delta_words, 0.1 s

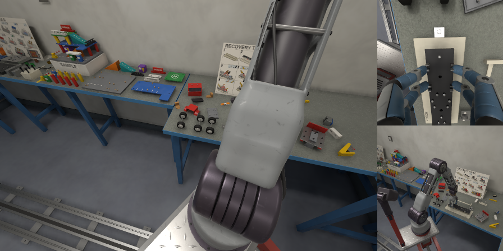R 276 546 522, 1 100 -1, 25 1 97, 47, tips 18 -32 146, 18 32 146, -18 32 146, -18 -31 146. Base. Camera 1400, 0 73 68, 100 0 0

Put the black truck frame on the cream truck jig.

R down 7 tipaway 0 close 15t500527491i500462485m500461484r500539484 B500500500
